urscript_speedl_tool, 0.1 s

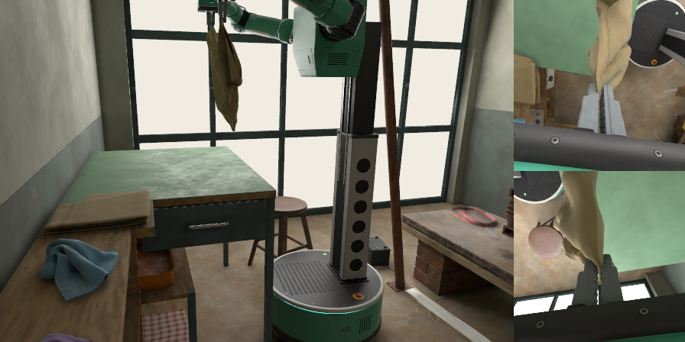R -213 -206 1840, 0 100 0, -96 0 -28, 6. L -136 -212 1581, 0 100 -1, 96 0 27, 4. Base. Camera 1225, 0 25 97, 100 -1 0

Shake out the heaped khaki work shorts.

speedl(in_tool([0.008, 0.040, -0.062, 0.00, 0.00, 0.00]), a=5) # right
rq_move(239) # right
speedl(in_tool([-0.013, -0.036, -0.062, -0.01, 0.05, -0.01]), a=5) # left
rq_move(242) # left
set_base([0.000, 0.000, 0.00])
